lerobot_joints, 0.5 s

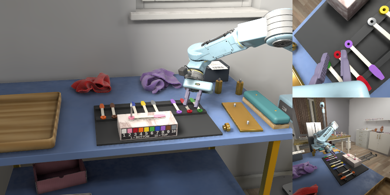R joints -31 63 -64 106 -46 -101 -99, 631 27 49, 37 55 -75, 83 -55 0, 29. Torso joints 439. Camera 960 1059 547, -16 -90 -41, -99 17 1
{"j1.pos": -31.0, "j2.pos": 62.8, "j3.pos": -64.1, "j4.pos": 105.5, "j5.pos": -45.9, "j6.pos": -101.3, "j7.pos": -98.6, "grip.pos": 40, "t1.pos": 439.1}

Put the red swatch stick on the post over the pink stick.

{"j1.pos": -31.1, "j2.pos": 64.1, "j3.pos": -63.0, "j4.pos": 105.8, "j5.pos": -44.6, "j6.pos": -100.4, "j7.pos": -100.0, "grip.pos": 40, "t1.pos": 439.2}
